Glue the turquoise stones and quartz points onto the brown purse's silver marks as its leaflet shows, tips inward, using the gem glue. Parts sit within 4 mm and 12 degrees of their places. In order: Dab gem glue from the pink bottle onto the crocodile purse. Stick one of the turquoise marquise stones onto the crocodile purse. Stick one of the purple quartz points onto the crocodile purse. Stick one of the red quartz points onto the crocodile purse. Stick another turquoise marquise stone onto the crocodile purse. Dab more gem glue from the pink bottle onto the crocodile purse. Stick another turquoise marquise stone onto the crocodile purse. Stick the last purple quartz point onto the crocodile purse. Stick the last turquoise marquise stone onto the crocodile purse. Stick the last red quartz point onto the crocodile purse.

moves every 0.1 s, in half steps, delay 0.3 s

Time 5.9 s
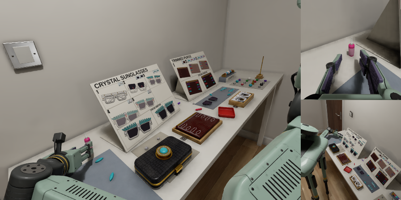C523 R427586362492542590600500509048e520573286

R497508540
R498504521
hold
hold
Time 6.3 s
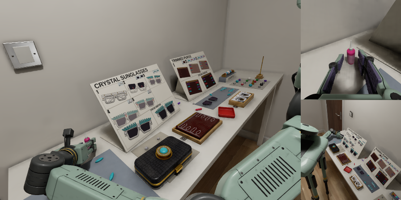C523 R427589373492542590600500509041e518574292

R500498500498500501490
hold
R500500500500500500500
hold
hold
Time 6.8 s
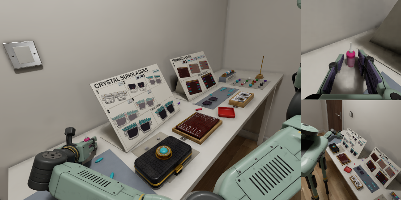C523 R426589374492542590600500509040e517574293

R500500500500500500482
hold
hold
hold
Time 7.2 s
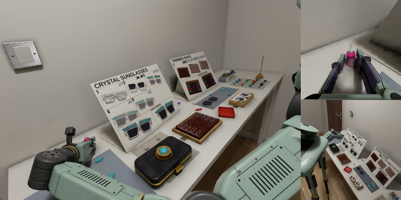C523 R426589374492542590600500509031e517574293

hold
hold
hold
hold
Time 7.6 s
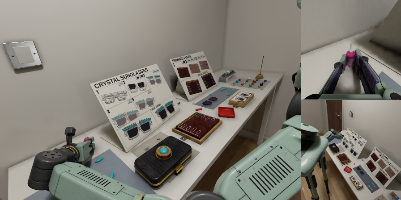C523 R426589374492542590600500509021e517574293

R500470500
R506440498500500497500
R529430486498500487500
R560442473495502474500
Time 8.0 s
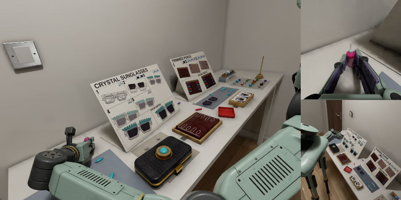C523 R426589374492542590600500509021e517574293

R588464457493504460500
R609482448490506450500
R619492443489508446500
R623494440489508443500
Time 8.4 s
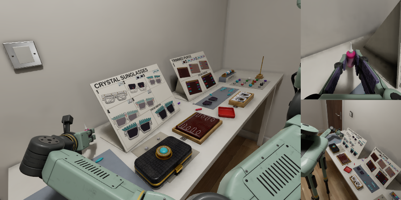C523 R433577372496545589599491510021e518569287

R618494444491508444500
R618494447488506444500
R615492456482506443500
R610492473477506442500
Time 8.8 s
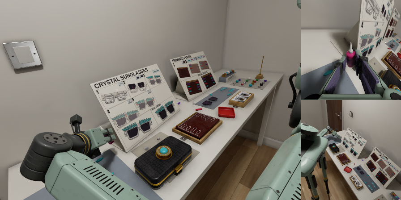C523 R456574360516549586589456509021e527569274

R602494496468506441500
R594496515460506440500
R585496536453506440500
R581496551447506440500
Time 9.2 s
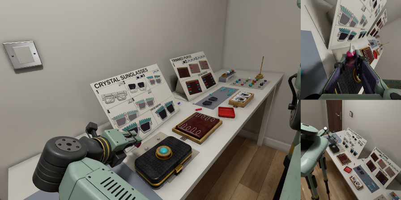C523 R480572351537548579566426514021e535569264

R579496561442506443500
R577498565437504450500
R581500571433502458500
R581502574431502465500
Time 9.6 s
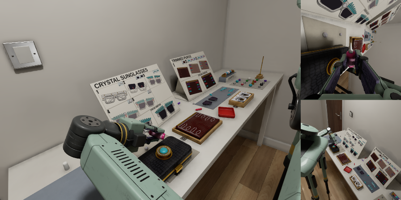C523 R499572358562550560530414540021e530559266

R585502579426502471500
R585502583422504476500
R587504585421504482500
R576506578428504484500
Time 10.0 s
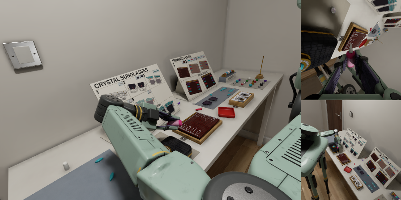C523 R516572373579550534507437577021e519546278

R554518555449502488500
R529528528474500495500
R510520510490498497500
hold
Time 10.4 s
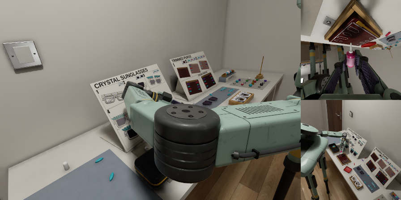C523 R534572390588548502504488599021e509533303

hold
hold
R502524499
R504542499
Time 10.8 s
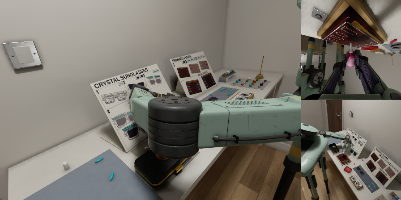C523 R538576394589545496504501600021e507533310

R504534499
hold
R499502498501500502500
R500500497
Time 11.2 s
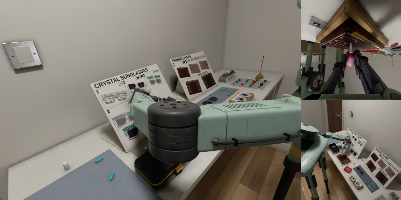C523 R538582394589545496504501600021e507536311

R504492495
R507484490
R513486480
R516498475
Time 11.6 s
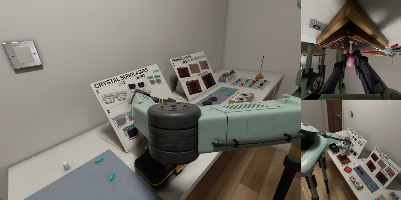C523 R538582393589546497504500600021e507536310

R513510480
R507514490
R502510496
hold
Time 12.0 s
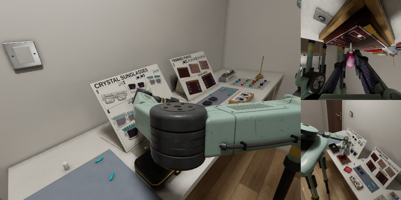C523 R541580389589546497504500600021e508535306

hold
hold
R505492496
R511484492
R519488486
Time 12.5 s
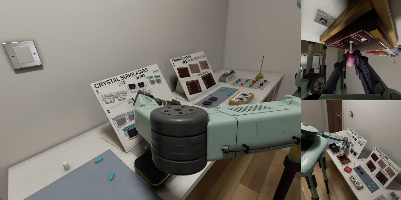C523 R542582389589546497504500600021e508536305

R523498480
R518508484
R510514493
hold
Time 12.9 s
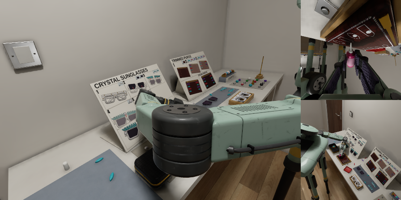C523 R545580386589546497504500600021e509534303

R500504500
hold
hold
R504492495
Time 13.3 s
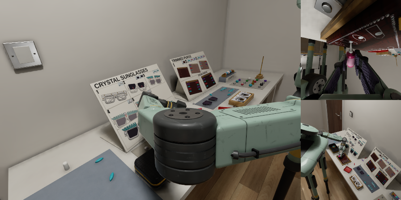C523 R547582385589546497504500600021e510535300

R509484488
R514488479
R516498475
R513510480
R507514490
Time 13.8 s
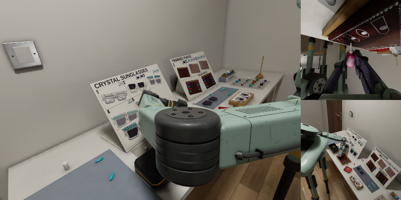C523 R548580383589546497504500600021e510534299

R502510496
hold
hold
R497498500
